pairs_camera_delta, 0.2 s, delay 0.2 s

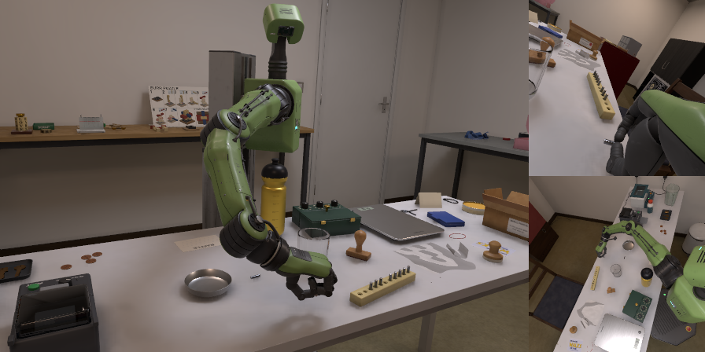R 108 246 803, 24 90 37, 96 -26 3, 0, tips 18 37 106, 19 53 107, 7 43 67, -10 41 60. Base. Camera 1196, 4 -97 -24

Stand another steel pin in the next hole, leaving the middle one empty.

position x=+34 y=-2 z=+4 rotation rx=-17.3 ry=-12.7 rz=-13.3 grip=+1 thumb thumb_x=+0 thumb_y=+3 thumb_z=-1 index index_x=+0 index_y=-3 index_z=-1 middle middle_x=+0 middle_y=+1 middle_z=-1 ring ring_x=+0 ring_y=+1 ring_z=-2 | base forward=+0 left=+0 turn_left=+0.0
